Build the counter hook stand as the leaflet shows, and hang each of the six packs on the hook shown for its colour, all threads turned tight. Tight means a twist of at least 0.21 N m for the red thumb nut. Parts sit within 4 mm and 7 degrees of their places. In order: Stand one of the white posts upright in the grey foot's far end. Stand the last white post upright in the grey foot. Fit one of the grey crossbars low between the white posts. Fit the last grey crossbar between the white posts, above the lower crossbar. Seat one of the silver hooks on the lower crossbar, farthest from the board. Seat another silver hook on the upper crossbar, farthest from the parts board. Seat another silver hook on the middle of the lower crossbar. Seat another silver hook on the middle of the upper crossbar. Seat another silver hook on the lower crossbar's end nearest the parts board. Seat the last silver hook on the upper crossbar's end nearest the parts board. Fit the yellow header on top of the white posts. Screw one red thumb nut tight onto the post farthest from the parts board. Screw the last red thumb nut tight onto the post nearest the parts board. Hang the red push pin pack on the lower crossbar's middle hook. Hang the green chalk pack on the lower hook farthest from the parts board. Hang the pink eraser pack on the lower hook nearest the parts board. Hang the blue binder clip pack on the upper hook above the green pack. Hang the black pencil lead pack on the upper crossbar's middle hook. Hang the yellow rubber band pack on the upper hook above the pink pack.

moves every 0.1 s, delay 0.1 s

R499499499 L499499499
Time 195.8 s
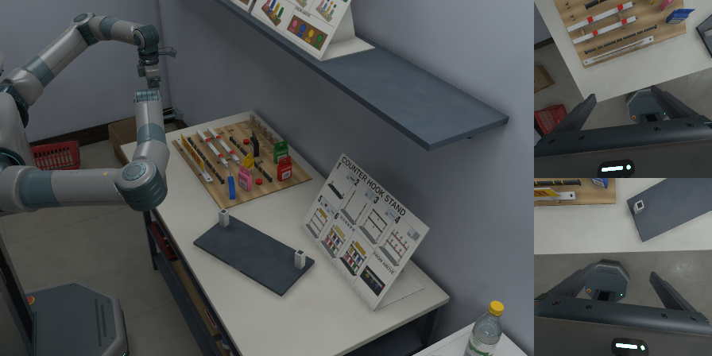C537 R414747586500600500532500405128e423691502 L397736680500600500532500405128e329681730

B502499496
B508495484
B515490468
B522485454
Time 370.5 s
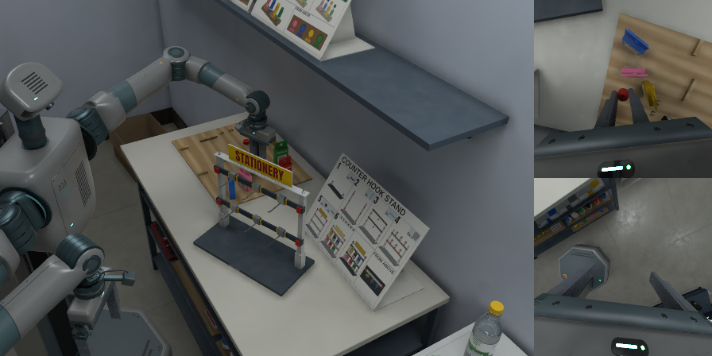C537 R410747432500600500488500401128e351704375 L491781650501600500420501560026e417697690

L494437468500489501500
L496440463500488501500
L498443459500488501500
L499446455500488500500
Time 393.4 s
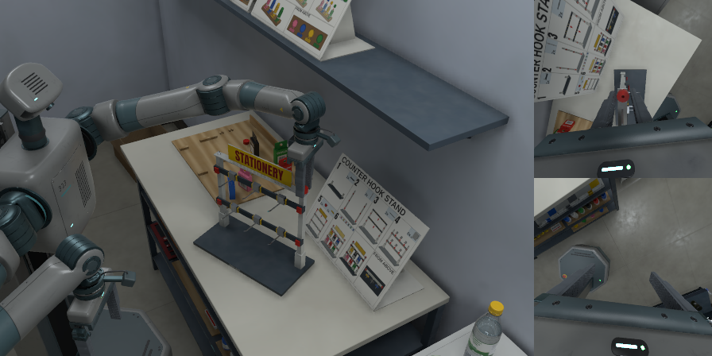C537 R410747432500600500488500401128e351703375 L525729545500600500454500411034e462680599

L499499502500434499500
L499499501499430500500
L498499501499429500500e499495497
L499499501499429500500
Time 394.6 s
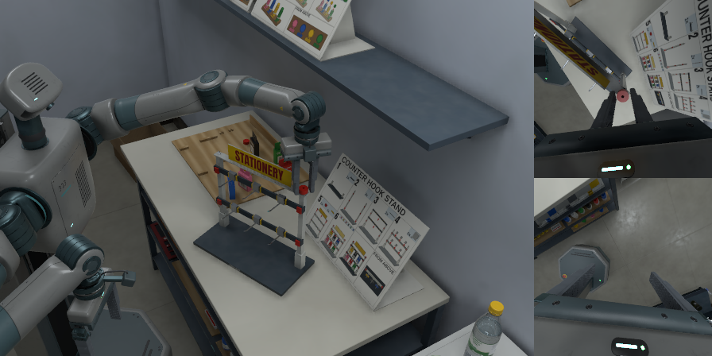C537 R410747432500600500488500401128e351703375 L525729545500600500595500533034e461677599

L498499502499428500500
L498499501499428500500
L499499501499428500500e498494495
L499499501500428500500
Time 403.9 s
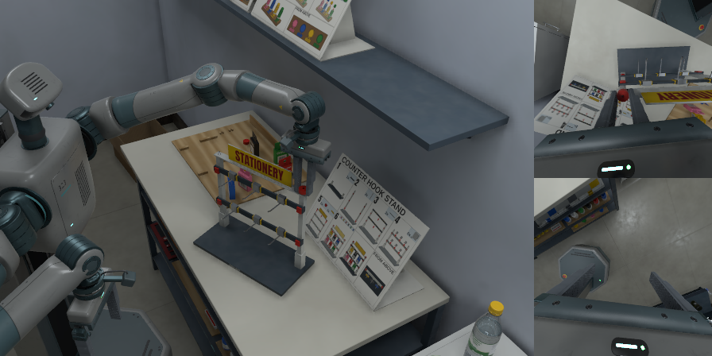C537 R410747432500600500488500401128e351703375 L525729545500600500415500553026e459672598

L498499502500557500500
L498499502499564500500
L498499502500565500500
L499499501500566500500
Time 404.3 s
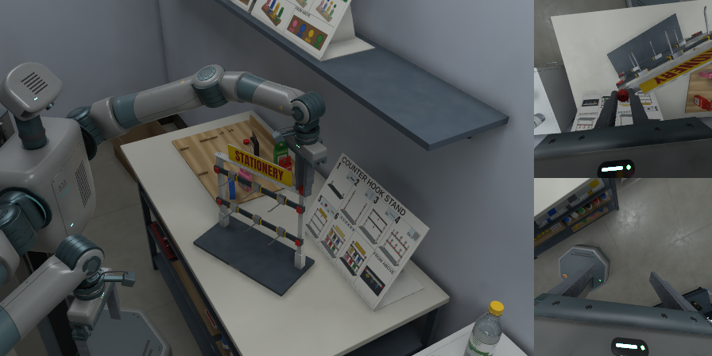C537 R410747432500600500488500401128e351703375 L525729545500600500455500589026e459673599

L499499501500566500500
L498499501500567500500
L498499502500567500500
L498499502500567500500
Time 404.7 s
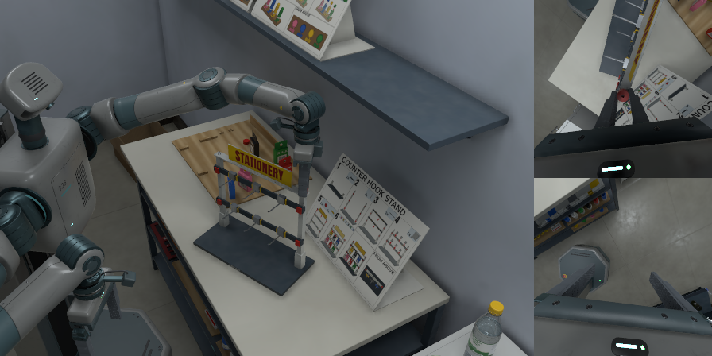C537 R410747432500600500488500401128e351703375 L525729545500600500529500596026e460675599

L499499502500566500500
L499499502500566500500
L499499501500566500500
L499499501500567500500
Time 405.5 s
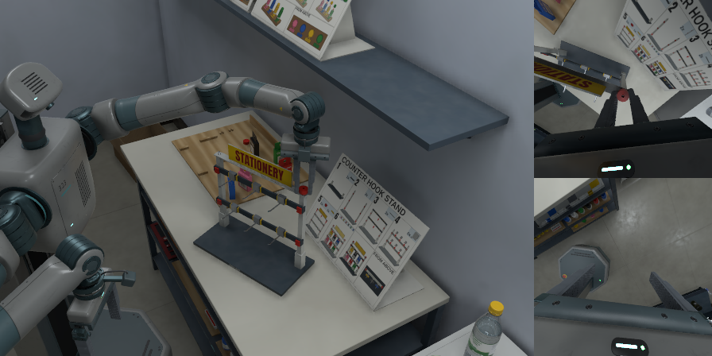C537 R410747432500600500488500401128e351703375 L525729545500600500594500466026e461679599

L499499502500567500500e500501496
L499499501500564500500
L499499501500546500500
L499499501500526500500
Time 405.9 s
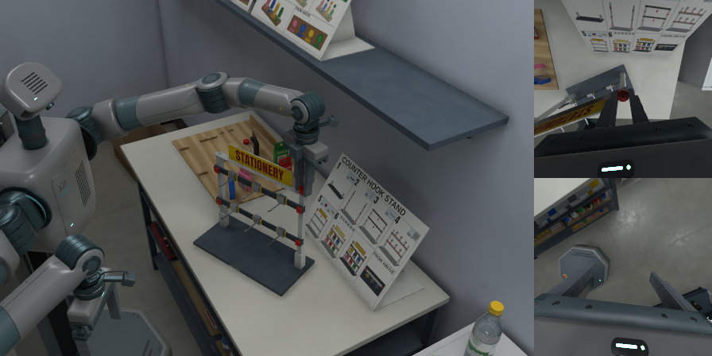C537 R410747432500600500488500401128e351703375 L525729545500600500554500416025e461679600

hold
hold
hold
hold
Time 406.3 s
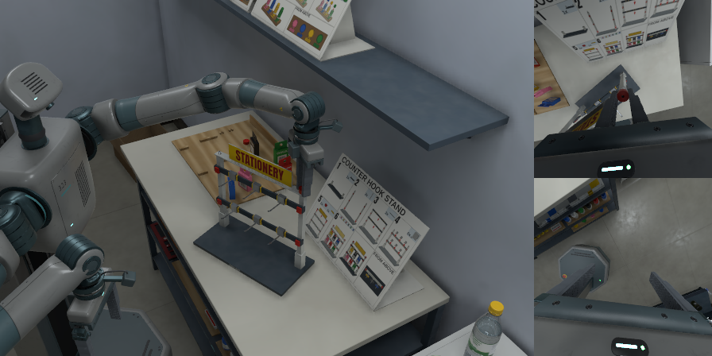C537 R410747432500600500488500401128e351703375 L525729545500600500536500407025e461679599

L499499501500502500510
L499499501500502500509
hold
L498499502
L498494502
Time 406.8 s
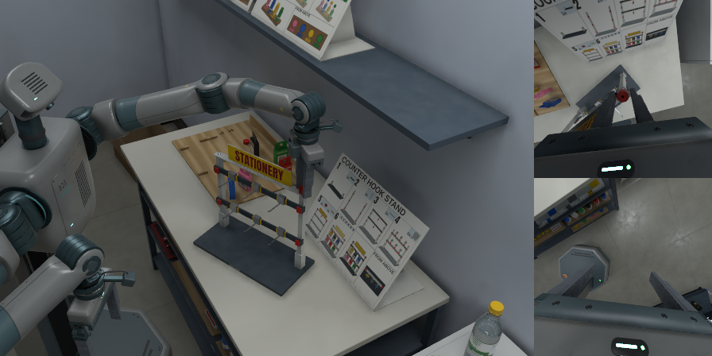C537 R410747432500600500488500401128e351703375 L525729545500600500534500406035e461679599

L498485502
L498476510
L497472526500499499500
L495475546501496497500
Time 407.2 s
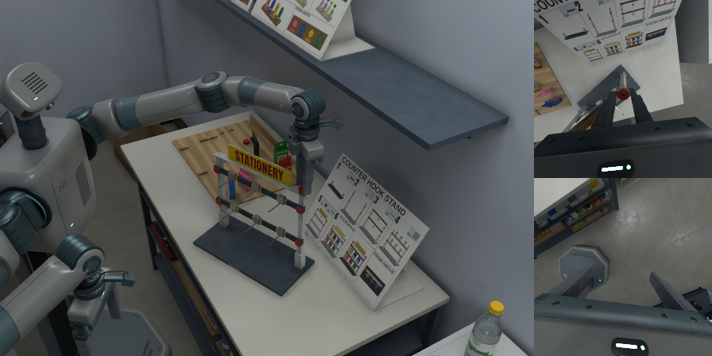C537 R410747432500600500488500401128e351703375 L525726545500600500534500406034e461677599

L494484563502492494500
L492493571503488492500
L491500574504486491500
L489504573504485491500
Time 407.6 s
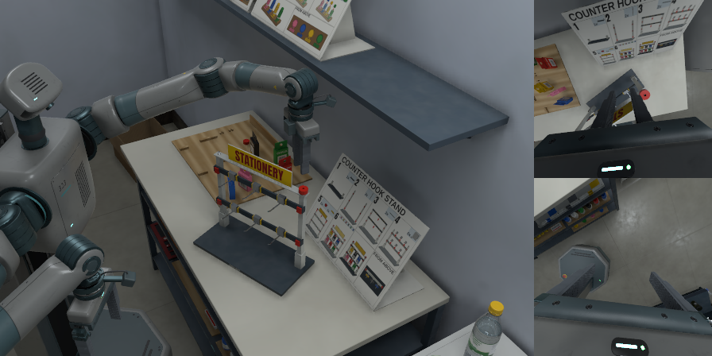C537 R410747432500600500488500401128e351703375 L524719563506600502541500409034e458673617

L487506573503485490500
L485508573502485490500
L484510573502485491500e471505566
L483511573501485492500e470508561
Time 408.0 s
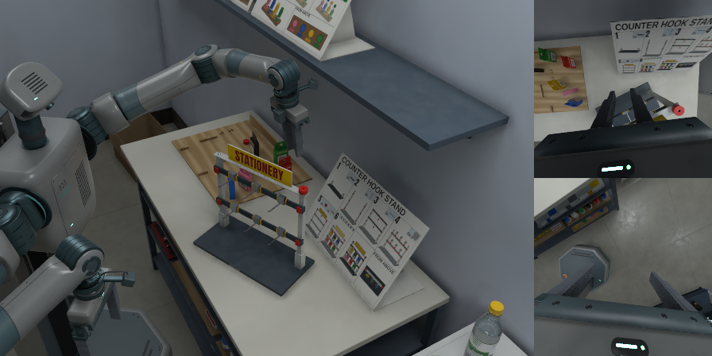C537 R410747432500600500488500401128e351703375 L520722590518598509558497418034e449675647

L482511572501485492500
L480513570500485493500
L479514570499485493500
L478514569498486494500
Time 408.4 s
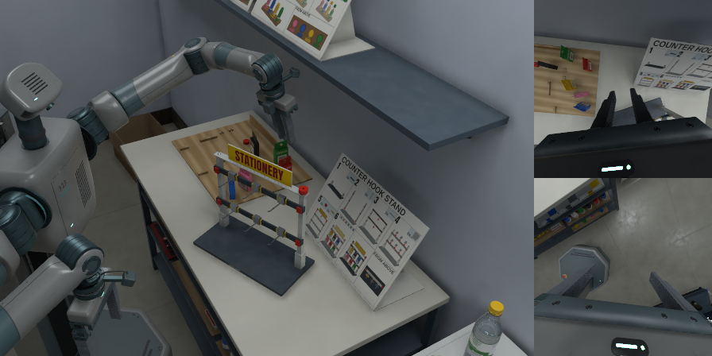C537 R410747432500600500488500401128e351704375 L515725610524596513569492428034e441677662

L477515569498486495500
L476516568497486496503
L475517567497485497500e458520542
L474518567496485498500e458521538
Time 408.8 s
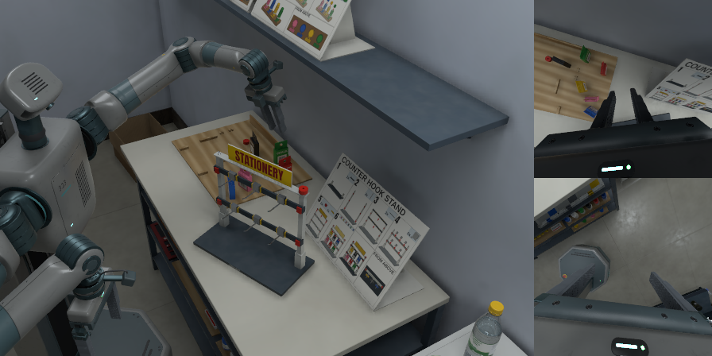C537 R410747432500600500488500401128e351704375 L508730633529595515579485440037e427684680

L474519566495485499500e458520534
L473520565495486500500e458522531
L472521564494486501500e458522528
L471522564494485502500e458520525
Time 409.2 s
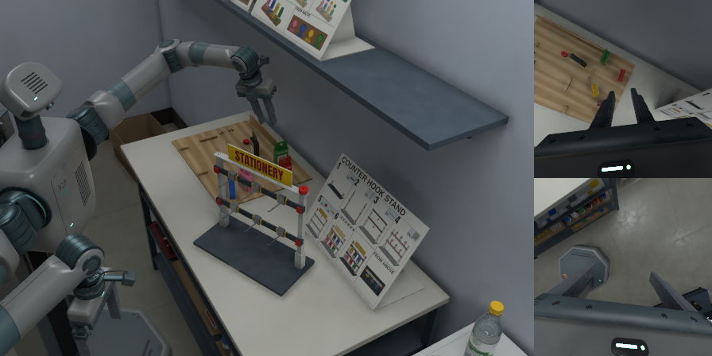C537 R410747432500600500488500401128e351704375 L499737655528595514587481455037e412692692

L471523564494485503500e462521521
L471525562494485504500e464521518
L471526561494485505500e466518515
L471529561493485506503
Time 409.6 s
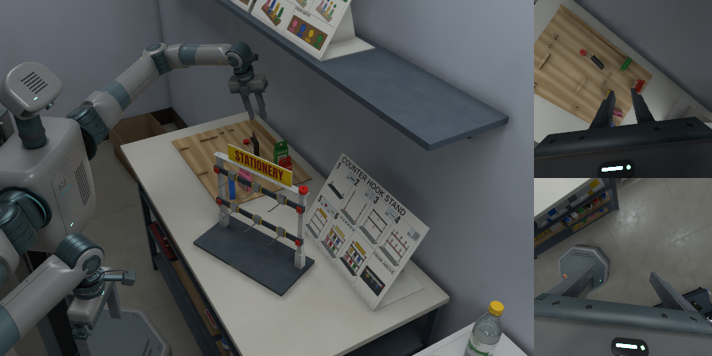C537 R410747432500600500488500401128e351703375 L489746678522597511595482474037e395700701

L472530560493485507500
L473533559493485508500
L475537558494485508500
L478541555494485509500
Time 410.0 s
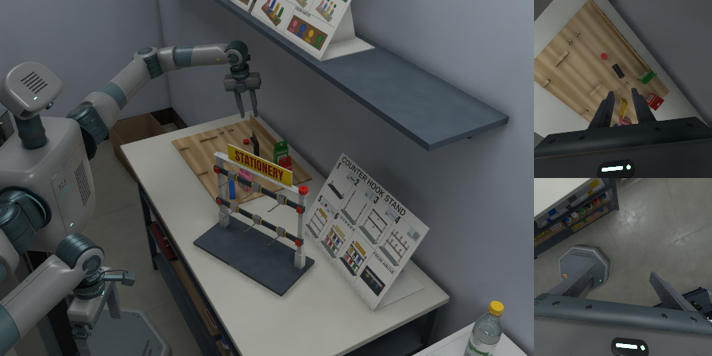C537 R410747432500600500488500401128e351703375 L480757698512599505599488492040e388705704

L482545552495485509500
L488550547496487508500
L494556541497491505500
L499559533499495503500
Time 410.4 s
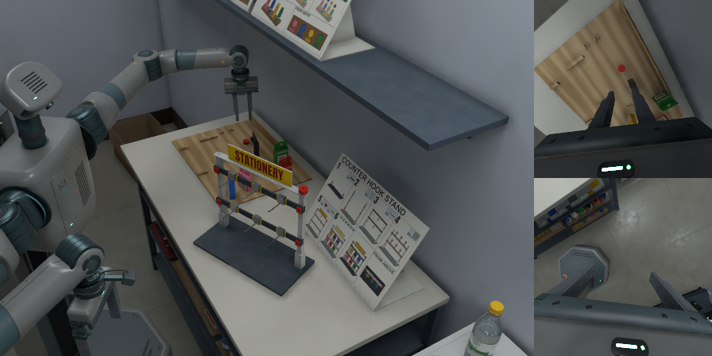C537 R410747432500600500488500401128e352703375 L475770714503600500600497507040e389706704

L502559524
L503552515
L502541507
L501526502
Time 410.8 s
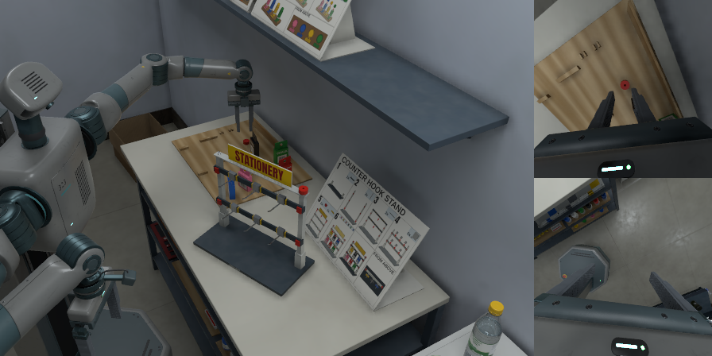C537 R410747432500600500488500401128e352703375 L475792723499600499599501512040e395710702

L500513500
hold
hold
hold
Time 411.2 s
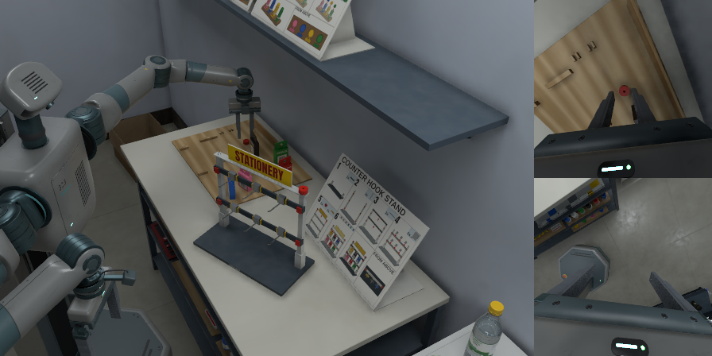C537 R410747432500600500488500401128e352703375 L476797724500600499599500512040e396711702

hold
hold
L499499498
L500498497
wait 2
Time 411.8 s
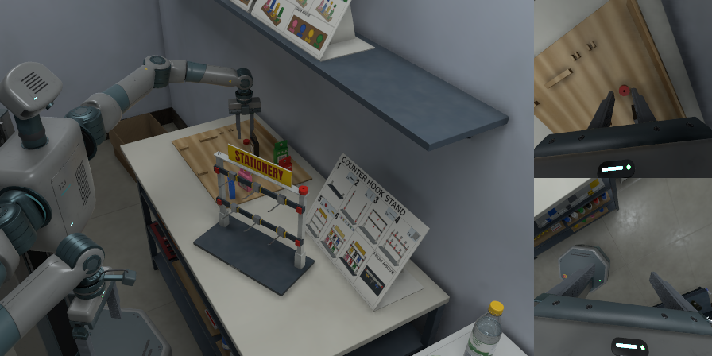C537 R410747432500600500488500401128e352703375 L476797723500600500599500512040e396711702

hold
hold
L500506500
L501513500e507500498
L501519500e508502496
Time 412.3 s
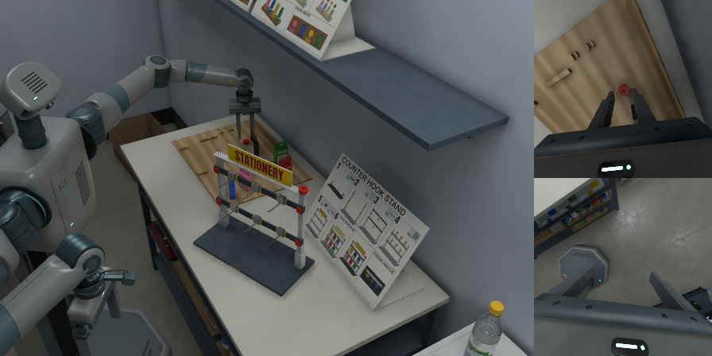C537 R410747432500600500488500401128e352703375 L476799723500600500599500512040e396711701

L501518500e508502497
L500513500
hold
L500501499500501499500
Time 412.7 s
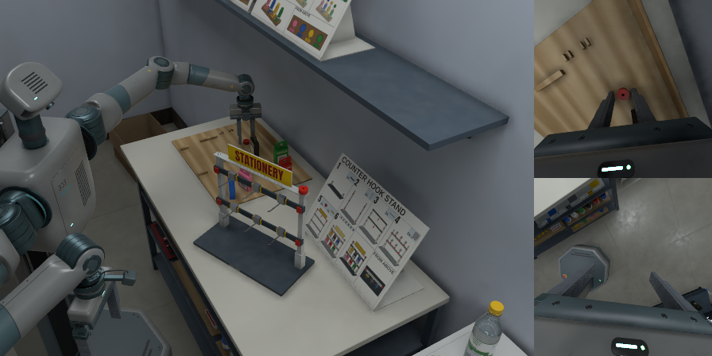C537 R410747432500600500488500401128e352704375 L477804723500600499599500512040e398712701

L499500500500501499460
hold
L499499500500500500500
hold
L499497499
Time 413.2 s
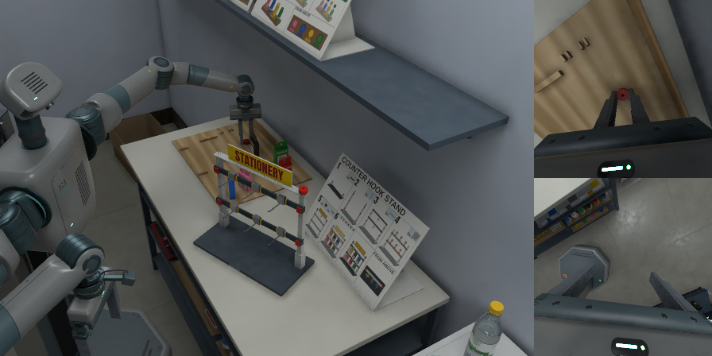C537 R410747432500600500488500401128e352704375 L477804723500600499599500511027e398712701

L499490499
L498480498
L494465493500497500500
L489454485500493500500
